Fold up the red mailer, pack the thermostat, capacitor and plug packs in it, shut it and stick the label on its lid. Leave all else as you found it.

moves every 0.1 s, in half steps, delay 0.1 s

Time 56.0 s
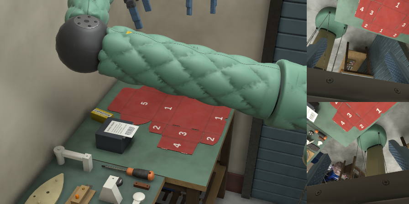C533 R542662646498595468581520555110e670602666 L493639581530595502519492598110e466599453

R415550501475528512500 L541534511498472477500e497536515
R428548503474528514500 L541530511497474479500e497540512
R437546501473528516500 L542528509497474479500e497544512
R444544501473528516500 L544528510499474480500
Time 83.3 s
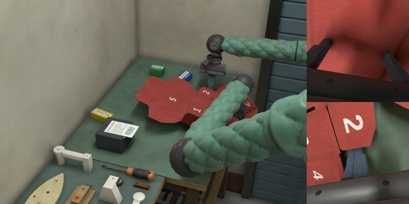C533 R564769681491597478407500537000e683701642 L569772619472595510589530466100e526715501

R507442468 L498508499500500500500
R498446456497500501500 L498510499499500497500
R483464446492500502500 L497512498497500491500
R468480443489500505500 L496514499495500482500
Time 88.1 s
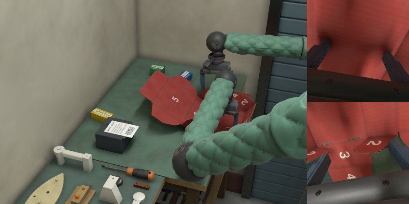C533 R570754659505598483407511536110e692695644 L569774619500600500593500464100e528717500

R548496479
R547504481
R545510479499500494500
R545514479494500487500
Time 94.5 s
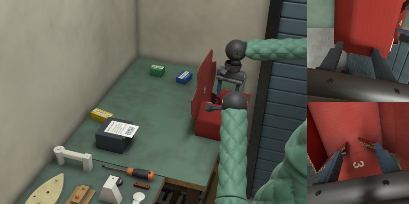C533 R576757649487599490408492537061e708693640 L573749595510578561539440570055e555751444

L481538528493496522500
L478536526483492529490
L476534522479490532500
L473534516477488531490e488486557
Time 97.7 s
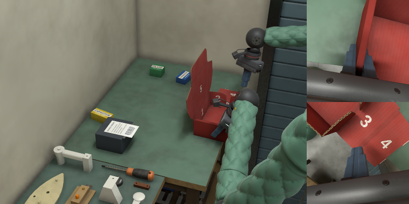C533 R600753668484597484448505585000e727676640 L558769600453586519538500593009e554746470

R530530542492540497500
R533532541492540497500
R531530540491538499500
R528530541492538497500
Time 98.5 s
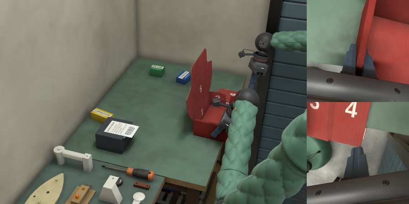C533 R611767685478596481498519598000e730679637 L558769600453587518538501593009e554746470

R507550504492538497500
R499554497492538497500
R493542488492530497500
R492524483494522498500
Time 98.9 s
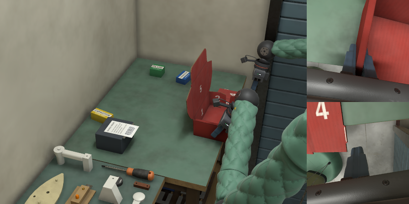C533 R612779686475595482529525592000e728689632 L558769600453586518538501593009e554746470

R492480483494512501500
R495442482493504503500
R495420482492498504500
R491420474489496505500
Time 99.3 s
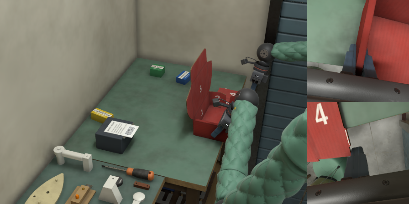C533 R611776684473594480536529589000e730687633 L558769600453587518538501593009e554746470

R487424465488496507500
R483428460488498507500
R480434451487498506500e502498501
R476436446487498506516e498504499
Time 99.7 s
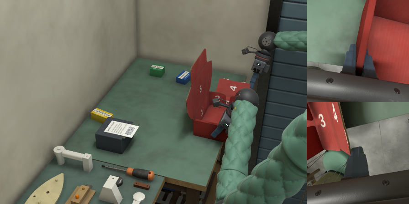C533 R608759677469591471532538587000e734680635 L558769600453587518537501593009e554746470

R473442439487496506500
R473450436486496507540
R472466431483496508533
R470482427482496509534
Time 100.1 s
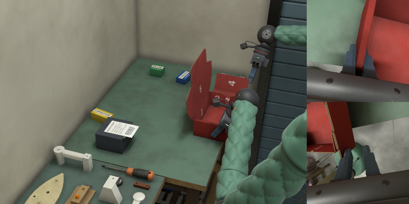C533 R603749666467587463529547584032e734679634 L558769600453587518537501593009e554746470

R468500426483496508500
R468510428484498506491
R475512440489498505500
R480510458495498504506
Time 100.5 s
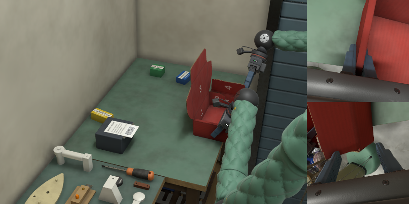C533 R595749650463579451524559577056e732688631 L558769600453587518537501593009e554746470

R479518474503500507500
R473528482509502511511 L502502497500500500500
R467534488522504510500
R464534493533508508490
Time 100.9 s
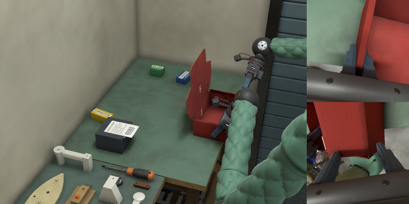C533 R591754645459578453521558579068e731694628 L558769600453587518537501593009e554746470

R464536500537510506500
R469536506539512507489
R472538513539514507500
R472536513537514506490
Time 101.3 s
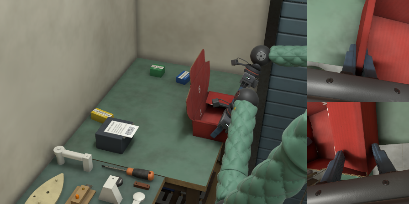C533 R585760646454585476524539589051e731696626 L558769600453587517536501593009e554746470

R474536521535516504484
R477532521533516505500
R487528513528514502497
R496516507521512497500 L504502501
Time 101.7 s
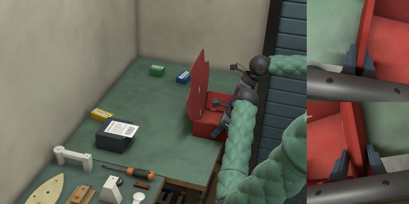C533 R580767650450587503533515593034e729703621 L558769600453587517536501593009e554746470

R502510501518510495500
R503508499516510494500
R504504498511506495500
R503498499504502498468
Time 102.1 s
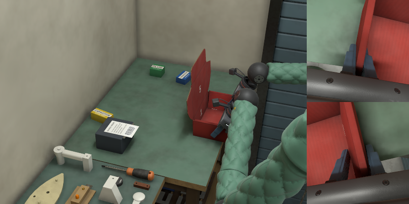C533 R579770652453586519540502591032e728709617 L558769600453587518537501593009e554746470

R504498508
R508500510
R504498505
hold
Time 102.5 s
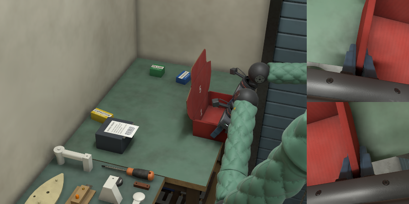C533 R581770653453586519539501592009e729707617 L558769600453587518537501593009e554746470

R501498503
hold
hold
R483492511501506498508 L485498504500502500508
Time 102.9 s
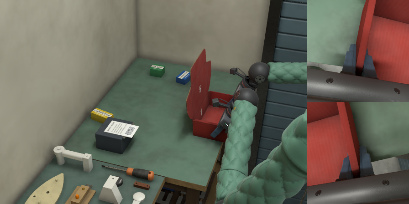C533 R581770653453586519539501592009e729707618 L558769600453587518537501593009e554746470

R463488519 L465494513
R446488524 L449492519
R441492523501504498508 L445494518500500500500e472482520
R451498520 L451498516500500500508
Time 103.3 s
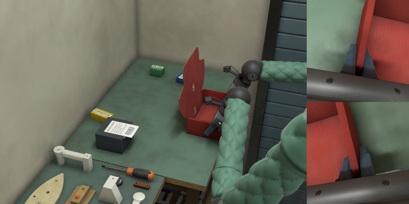C533 R571769658454587520540501592010e719712619 L549769604454587518537500593009e550744472

R461504515503502499508 L462504511
R471512507503498499500 L475514505
R473520504503496499500 L479526503
R482530502501498498508 L484534502500502500508
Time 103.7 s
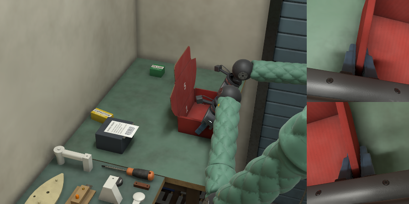C533 R565770660454587519538501592010e713714620 L543770606453587518537501593010e548742474

R487538501503500499500 L490536501
R493536500 L493532500502502501500
R494532501504502501519 L491530499501502503519
R494530508518502498500 L488528492488502511500
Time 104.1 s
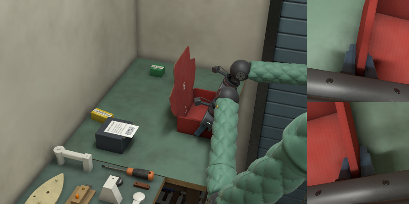C533 R564772660456588518537499593029e710715621 L543772606455588517537501593029e549742474

R496528514529502496500 L484524484474502517500e485486526
R495526511524500497500 L484524487480502516500
hold
R491528503507502504500
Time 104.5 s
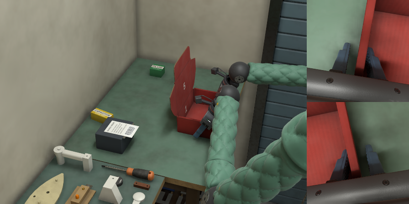C533 R565772662460587528536487592030e709716621 L542772605452587507538513592029e547740478

hold
hold
R482504498491502511500 L488502504513496502500
R474478492477500513500 L489476512527494496500
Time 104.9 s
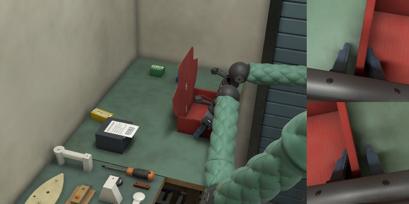C533 R564772661459588525536490593029e709716621 L542772605453588509537510592029e547741477

R477448494479500506500 L491444511519496489500
R494416494488500492500 L501416498506498484500e491488513
R506402492492500483500 L506404492496500481500e489480531
R508410498493500481514 L503412485493500481507e492480530
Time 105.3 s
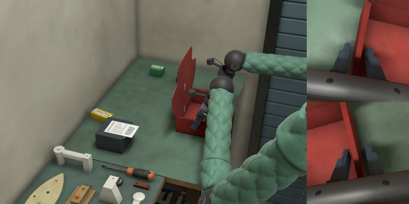C533 R560761662461591515536500593029e706713626 L540761607461591514535500594029e547741476

R514432529494502487500 L486432459496502488500
R523458563497506493531 L470458430498504496515
R530478585499508497500 L458480405498504499500
R532484593501508498520 L452486396500504500510e463510415
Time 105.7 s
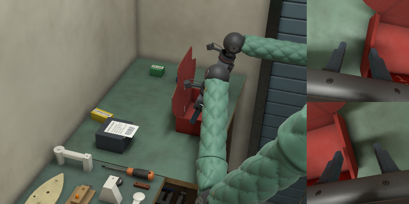C533 R565749670469594513539500592060e704705633 L537748597468594513537500593044e543740474

R532492596500510500500 L440492400500504500500e457502413
R524490600500510500510 L426492412498506499500e453494423
R497496594500510500500 L410494447498506499500e451484451
R469500590501512498500 L395496478500506500500e448476477
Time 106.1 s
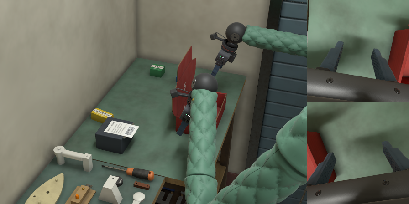C533 R570747691470594515544500590089e705700636 L523747578470594514541500591054e535741455

R438504574501512498500 L385496507500504500500e449468504
R419506557501510498500 L387500525500504500500e453466524
R408506544501510498500 L390496535500504500500e455462535
R411504537502508501500 L395496536500506500500
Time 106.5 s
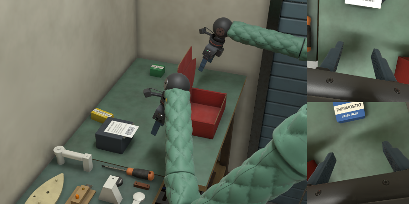C533 R557749706472595516551500586089e688703639 L500747581470594514544500590054e524735452

R442498519502506501500 L393494537
R479496503 L394496537502504501500
L396496541502506501500
L400496549500506500500
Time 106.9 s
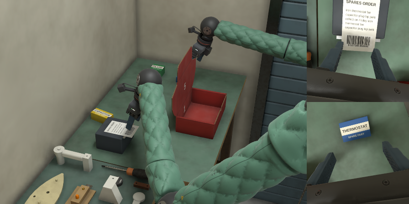C533 R547750710473595518554500584089e673705640 L474747590471594515548500588054e514726461

L410500567500506500500e468446580
L426504583500506500500e478442594
L450506596e493442608
L472506606502504501500
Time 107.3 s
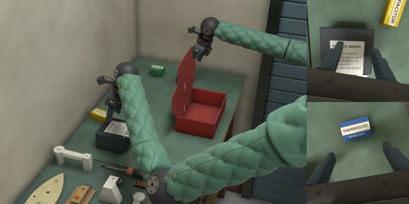C533 R546750710473595518554500584089e673705640 L458748604472595516551501586054e510718473

R502496497 L484506614502506501500
L491506607502506501500
L496502567
L502498523
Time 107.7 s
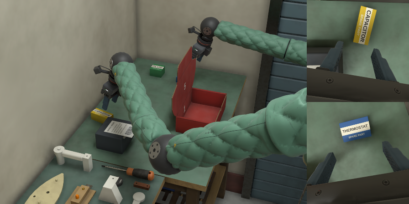C533 R546750711473595518554500584089e673705640 L454750628473595517553501585054e512704498

hold
hold
hold
L503498499
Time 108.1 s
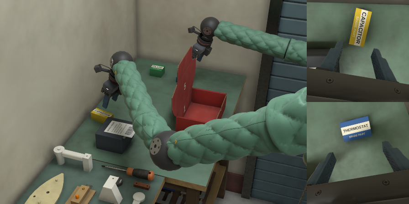C533 R546750710473595518554500584089e673705640 L454749628473595517553500585054e512705498

R502498501 L503498502
R502498501
L501498498
hold
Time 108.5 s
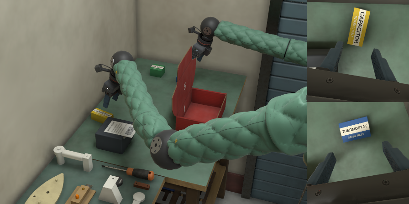C533 R547750711473595518554500584089e673705640 L455750629472595517554500584054e512704499

hold
hold
R478530512500500500497
R456562526500500500496
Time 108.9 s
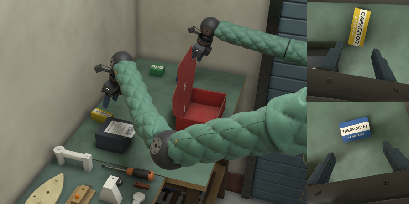C533 R546750711473595518554500584089e673705640 L455750628472595517553500585054e512705499

R452574525
R465560520
R478556512
R486546507
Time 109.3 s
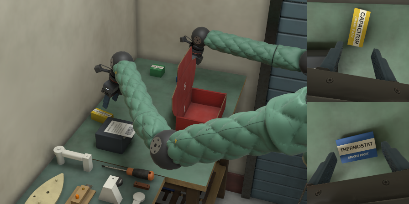C533 R537766716473595517554500584085e661708637 L455750629473595517554500584054e513704499

R493528503
hold
hold
R501496498502500501497
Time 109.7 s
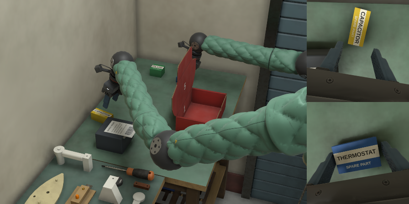C533 R536771717473595518554500584085e656709636 L455750628472595517553500584054e512705498

R501496498500500500496
hold
R499494497500500500497
hold
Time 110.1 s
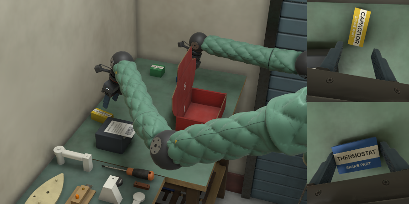C533 R536771717473595518554500584078e656709636 L455750628472595517553500585054e512705498

R502494497502500501497
hold
R501496498500500500497
hold
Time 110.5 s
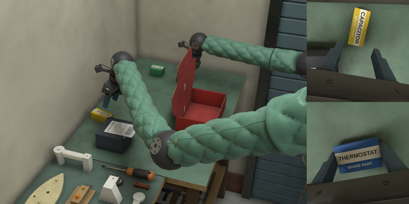C533 R536771717473594518554500584074e657710636 L455750628472595517553500585054e512705498

hold
R502490497
R502466497
R501436498
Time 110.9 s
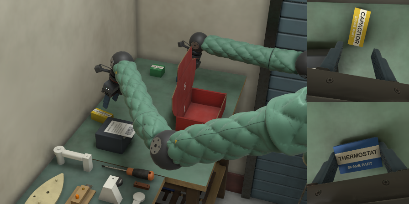C533 R536769717473595518554500584074e657709636 L455750628472595517553500584054e512705499

R502410497
R507396493
R532406481
R560428468500496500500
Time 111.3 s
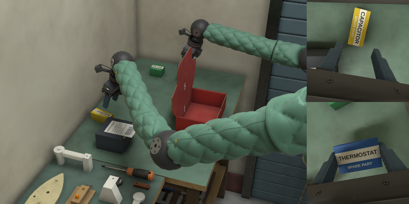C533 R539750716473594518554500584074e663705640 L455750628472595517554500584054e512705498

R582462456500494500500
R594484450500494500500
R596496439498494499500
R584498431498494499500
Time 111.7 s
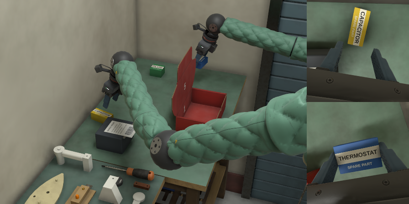C533 R556745706472594517551499586074e685703640 L455750628472595517553500585054e512705498

R563500412500492500500
R536502399500492500500
R506502394498492499500
R480502393498494499500
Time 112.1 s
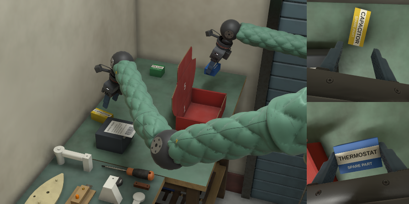C533 R565745690471594516547499588074e699702637 L455750628472595517553500585054e512704498

R465502395498494499500
R459502396500494500500
R458500397500494500500
R457500395499494502500
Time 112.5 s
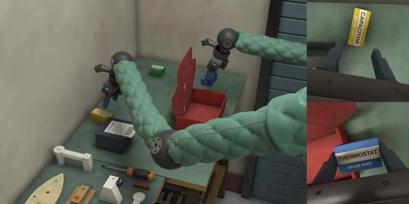C533 R558746668471595515543499590074e698707633 L455750628473595517553500584054e512704499

R456498396500494500500
R456498396500494500500
R455500398498494499500
R456500396497494501500
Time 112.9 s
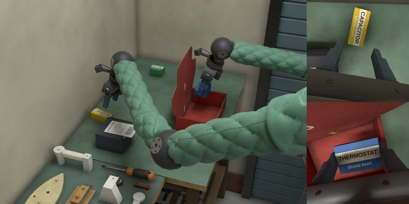C533 R547747644470595513538499592074e688716628 L455750628472595517553500584054e513704499

R457498399500494500500
R461500404500494500500
R475498440
R491496477
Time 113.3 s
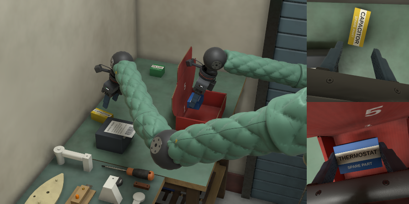C533 R539747626470595512535500594074e679722624 L455750628472595517554500584054e513704499

hold
hold
R488532504
R475566505
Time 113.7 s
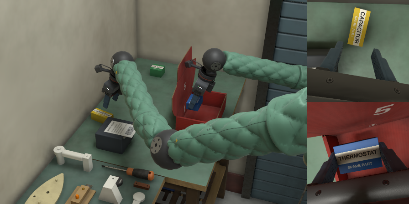C533 R538750627470595511535500594074e678723623 L455750628472595517553500585054e513704499

R479584503
R493580500
R503564499
R504548498
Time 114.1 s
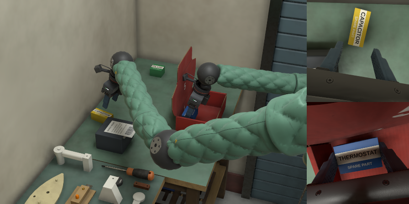C533 R536767627470595511535500594074e678727619 L455750628472595517553500585054e513704499

R501524498
R499510497502500501510
hold
hold
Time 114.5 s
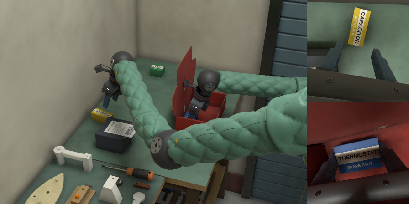C533 R536770628470595512535500594074e678728617 L455750628472595517553500585054e513704499

hold
R502490497
R509452494
R517412497
